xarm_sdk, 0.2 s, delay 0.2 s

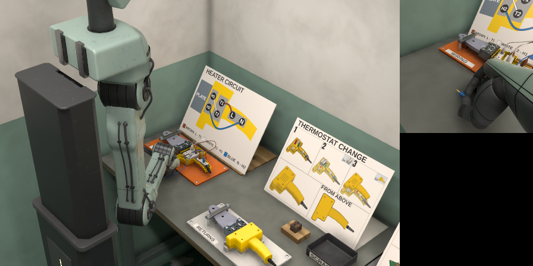R 414 339 -1, -20 38 -90, 95 29 -9, 0, tips 24 45 129, 25 65 130, 8 54 76, -14 52 67. Camera -674 -1139 1396, 56 62 -55, 74 -67 -1
arm.set_servo_cartesian([414.2, 339.3, -0.9, -174.5, -25.0, 104.6])
arm.set_gripper_position(0)
arm.move_thumb(23.6, 44.7, 128.8)
arm.move_index(24.8, 65.2, 130.4)
arm.move_middle(8.5, 53.7, 75.7)
arm.move_ring(-13.8, 52.0, 67.0)

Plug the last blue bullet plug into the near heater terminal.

arm.set_servo_cartesian([415.3, 339.0, -1.6, -174.7, -25.0, 104.6])
arm.set_gripper_position(3)
arm.move_thumb(23.6, 51.6, 125.8)
arm.move_index(25.9, 58.2, 125.3)
arm.move_middle(8.5, 54.7, 74.7)
